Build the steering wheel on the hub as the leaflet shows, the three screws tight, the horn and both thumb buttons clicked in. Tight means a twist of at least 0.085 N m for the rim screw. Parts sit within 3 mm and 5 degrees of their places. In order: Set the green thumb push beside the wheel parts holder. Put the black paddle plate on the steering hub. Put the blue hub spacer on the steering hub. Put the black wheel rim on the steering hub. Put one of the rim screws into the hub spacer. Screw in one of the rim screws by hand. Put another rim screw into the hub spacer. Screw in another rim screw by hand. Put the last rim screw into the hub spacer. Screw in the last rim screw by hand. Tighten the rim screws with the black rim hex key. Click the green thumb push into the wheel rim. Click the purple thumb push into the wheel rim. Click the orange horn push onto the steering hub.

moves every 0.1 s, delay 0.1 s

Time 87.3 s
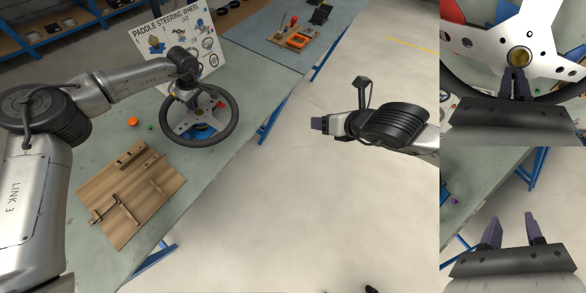C563 R581600323487576563598500521044e646566237 L472617354500600500437500423009e416560295 E500563

L501500499499561500500
L501500499500561500500
L501500499500561500500
L501500499499557500510
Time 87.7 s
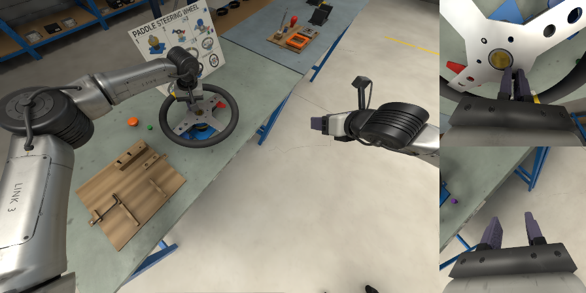C563 R581600323487576563598500521044e646566237 L472617354500600500400500500009e416562295 E500563

L500500499499537500500
L500500499500515500500
hold
hold
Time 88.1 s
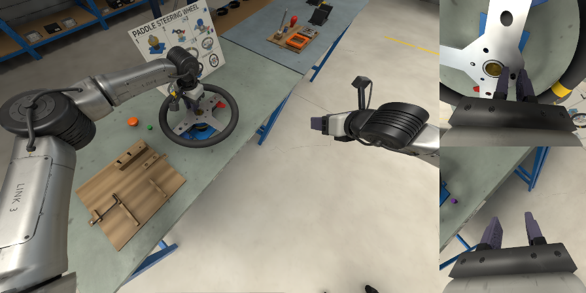C563 R581600323487576563598500521044e646566237 L472617354500600500415500552019e416563295 E500563

hold
L500500500500475500500e501496500
L500500500500451500500
L500500500500440500500
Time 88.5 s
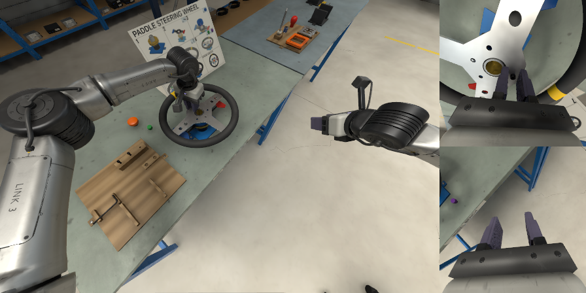C563 R581600323487576563598500521044e646566237 L472617354500600500405500531019e416562295 E500563

L500500500500439500500
L500500500500438500500
L500500500500438500500e502493500
L500500500500439500500
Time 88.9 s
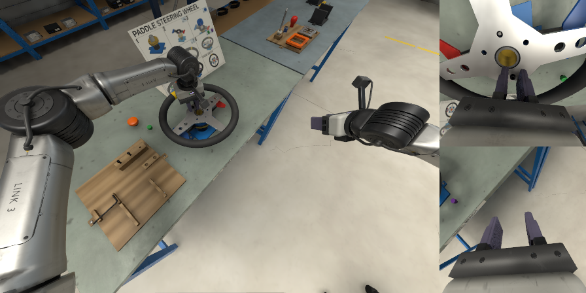C563 R581600323487576563598500521044e646566237 L472617354500600500415500447019e416561295 E500563

L500499501500439500500
L500500500500439500500
L500500500500439500500
L500500500501439500500e501493499
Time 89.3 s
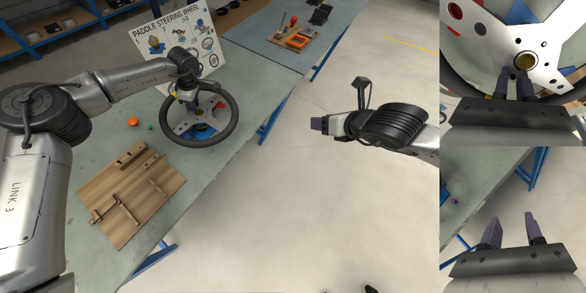C563 R581600323487576563598500521044e646566237 L472617354500600500487500401019e417559295 E500563

L500500500501439500500
L500499500500439500500
L500500500500439500500
L500500500500439500500
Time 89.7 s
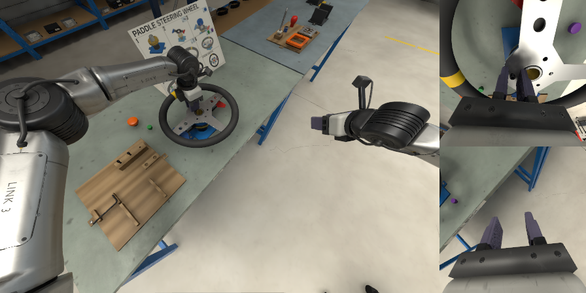C563 R581600323487576563598500521044e646566237 L472617354500600500569500427019e418556294 E500563

L500500500500439500500e502492499
L500500500500439500500
L500500500500439500500
L500500500500439500500
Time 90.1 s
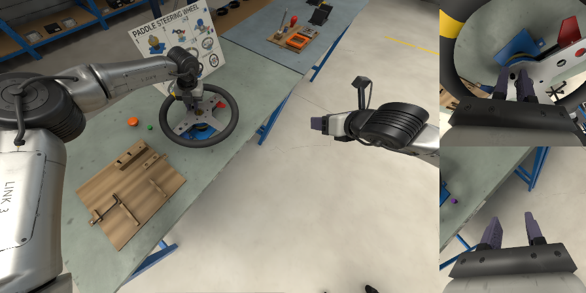C563 R581600323487576563598500521044e646566237 L472617354500600500600500507019e419554294 E500563

L500499500500439500500
L500500500500439500500e505489499
L500500500500439500500
L500499500500439501500
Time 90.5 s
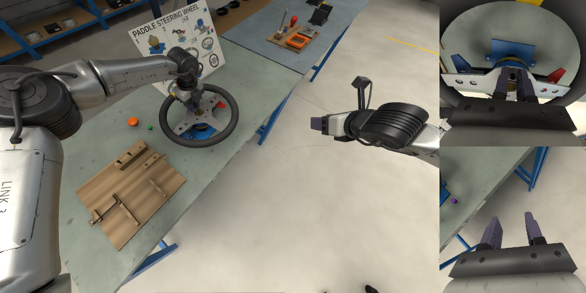C563 R581600323487576563598500521044e646566237 L472618354500600500558500581019e420551294 E500563

L500500500500439500481
L500500500500439500500
L500500500500443500500
L500500500500463500500
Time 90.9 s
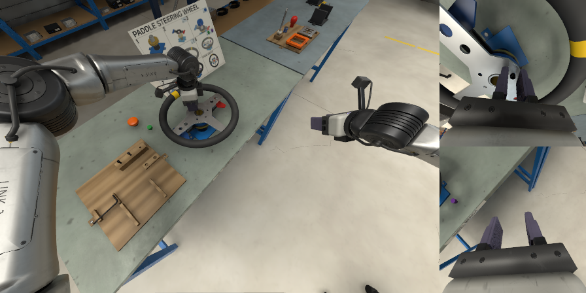C563 R581600323487576563598500521044e646566237 L472617354500600500475500597017e422547294 E500563

L500500500500485500500
hold
hold
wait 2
L500500500500525500500
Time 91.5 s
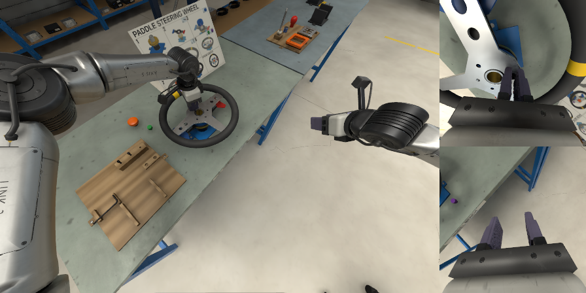C563 R581600323487576563598500521044e646566237 L472617354500600500454500589009e423546293 E500563

L500500500500549500500
L500500500500560500500
L500500500500561500500
L500500500500561500500
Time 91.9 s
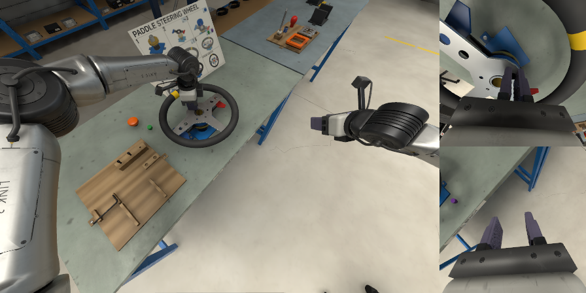C563 R581600323487576563598500521044e646566237 L472617354500600500507500600009e421549294 E500563

L500500500500561500500e496506500
L500500500500561500500
L500500500500561500500
L500500500500561500500
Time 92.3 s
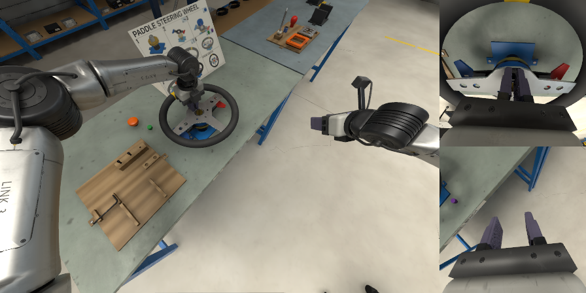C563 R581600323487576563598500521044e646566237 L472617354500600500582500557009e419552294 E500563

L500500500500561500500
L500500500500561500500
L501500500500561500500
L501500500499561500500e500503500
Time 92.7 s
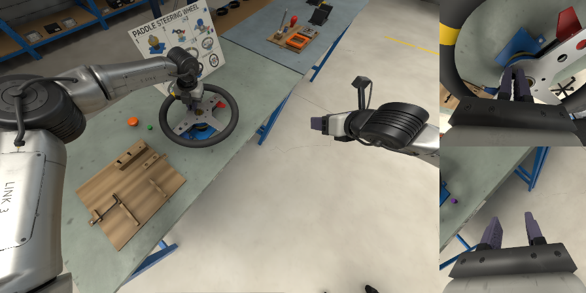C563 R581600323487576563598500521044e646566237 L472617354500600500596500474008e418555294 E500563

L501500500499561500500
L501500500500561500500
L501500500500561499500
L501500500500561499500
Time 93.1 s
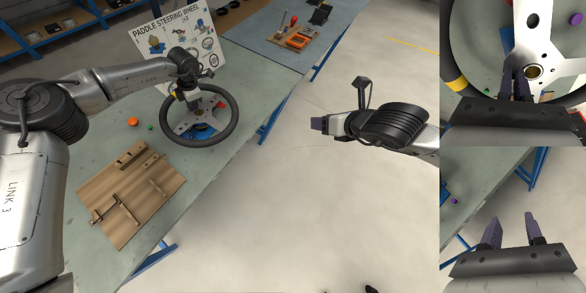C563 R581600323487576563598500521044e646566237 L472617354499600500541500409008e417557294 E500563

L501500500500561500500
L501500500500561500500
L501500500499561500500
L501500500499561500500e500503500
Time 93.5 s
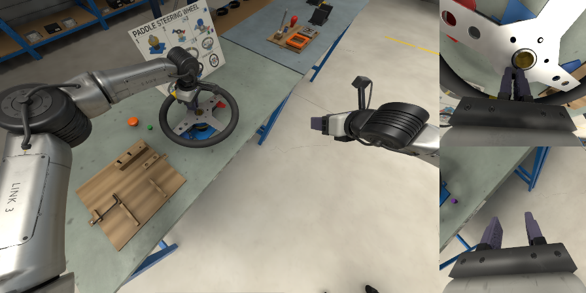C563 R581600323487576563598500521044e646566237 L472617354500600500456500410008e417560295 E500563

L501500499500562500500
L501500499500561500500
L501500499499561500500
L501500499499561500500
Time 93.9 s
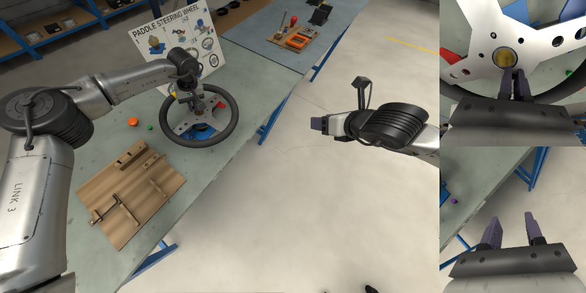C563 R581600323487576563598500521044e646566237 L472618354500600500403500477008e416562295 E500563

L501500499499557500510
L500500499500537500500e500498500
hold
hold
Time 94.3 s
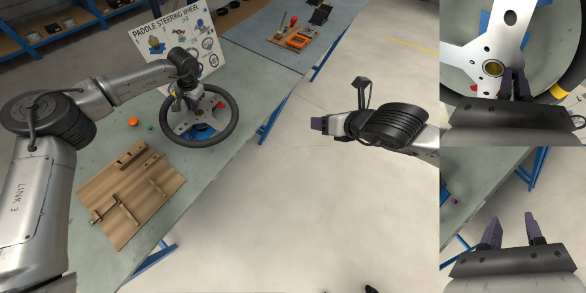C563 R581600323487576563598500521044e646566237 L472618354500600500413500550008e416563295 E500563

L500500500499500500500
hold
L500500500500500500500
hold
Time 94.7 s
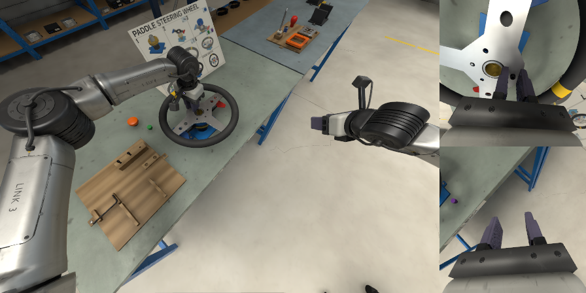C563 R581600323487576563598500521044e646566237 L472617354500600499414500552018e416562295 E500563

L500500500
hold
hold
L500500500500476500500
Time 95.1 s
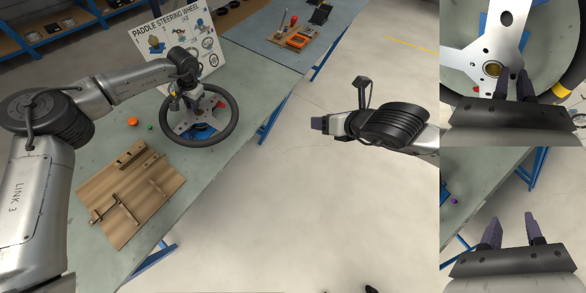C563 R581600323487576563598500521044e646566237 L472617354500600500414500552018e416562295 E500563

L500500500500451500500
L500500500500440500500
L500500500500439500500
L500500500500439500500
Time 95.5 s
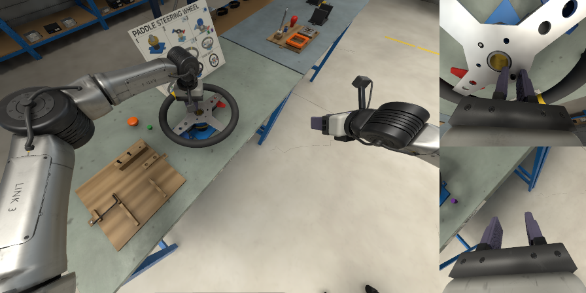C563 R581600323487576563598500521044e646566237 L472617354500600500401500488018e416562295 E500563

L500500500500439500500
L500500500500439500500e501492499
L500500500500439500500
L500499500500439500500
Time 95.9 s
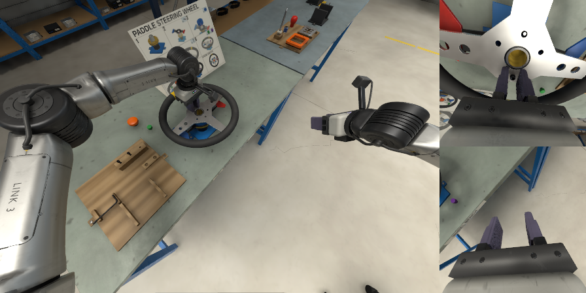C563 R581600323487576563598500521044e646566237 L472617354500600500446500416018e417560295 E500563

L500500500500439500500
L500500500501439500500
L500500500500439500500
L500500500500439500500
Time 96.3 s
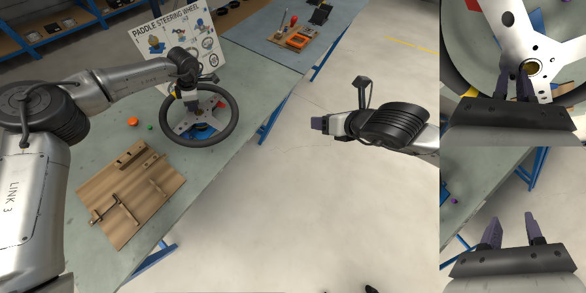C563 R581600323487576563598500521044e646566237 L472617354500600500531500405018e417558295 E500563

L500500500500439500500e503492500
L500500500500439500500
L500499500500439500500
L500500500500439500500
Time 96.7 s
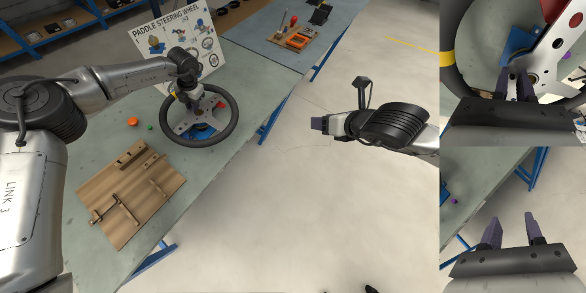C563 R581600323487576563598500521044e646566237 L472618354500600500593500463018e418555294 E500563

L500500500500439500500
L500500500500439500500
L500500500500439500500e505489499
L500500500500439500500
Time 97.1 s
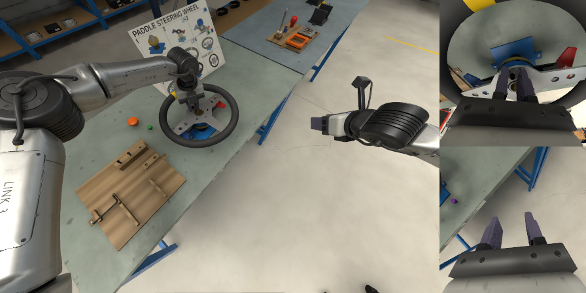C563 R581600323487576563598500521044e646566237 L472618354500600500588500548018e419553294 E500563

L500500500500439500500
L500500500500439500500
L500500500500439500482
L500499500500439500500
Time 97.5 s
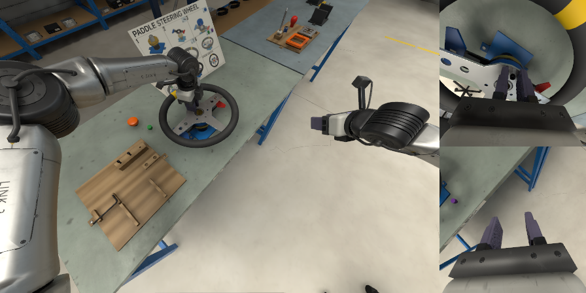C563 R581600323487576563598500521044e646566237 L472618354500600500518500598018e421549294 E500563

L500500500500443500500
L500500500500464500500
L500500500500486500500
hold
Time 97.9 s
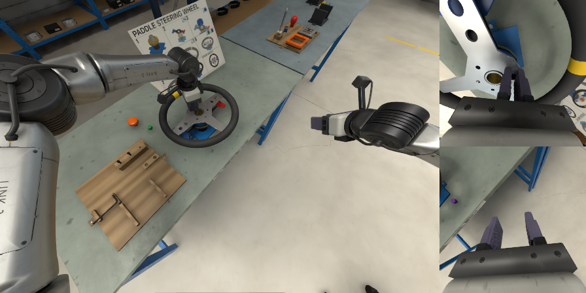C563 R581600323487576563598500521044e646566237 L472618354500600500455500589009e422546293 E500563

hold
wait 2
L500499500499524500500
L500499500499549500500
L500499500500560500500
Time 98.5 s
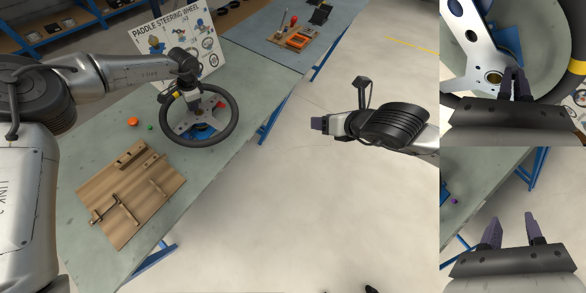C563 R581600323487576563598500521044e646566237 L472618354500600500466500594009e422547294 E500563

L500499500500560500500
L500499500500561500500
L500499500500561500500e496505500
L500499500500561500500
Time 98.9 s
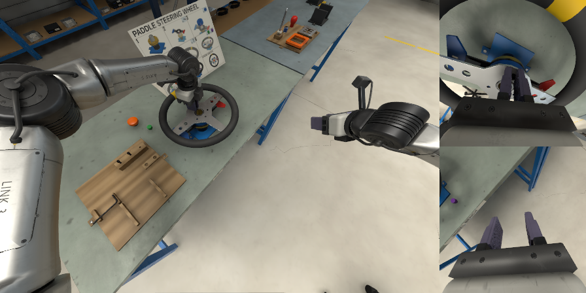C563 R581600323487576563598500521044e646566238 L472618354500600500550500587009e420551294 E500563

L500499500500561500500
L500499500500561500500
L500499500499561500500
L500499500499561500500
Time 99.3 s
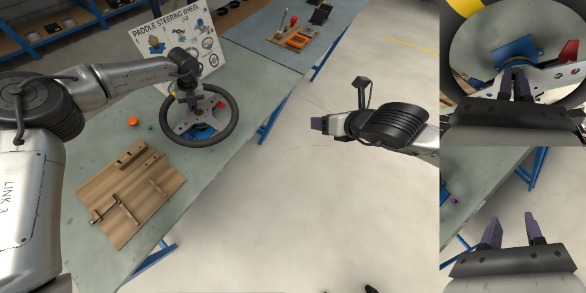C563 R581600323487576563598500521044e646566238 L472618354500600500599500517009e419554294 E500563

L501499500500561499500
L501499500500561499500e498503500
L501499500500561500500
L501499500500561500500
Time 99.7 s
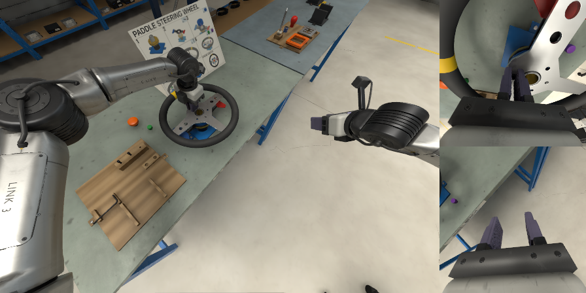C563 R581600323487576563598500521044e646566237 L472618354500600500576500434009e418557294 E500563

L501499500499561500500
L501499500499561500500
L501499500499561500500
L501499500500561499500
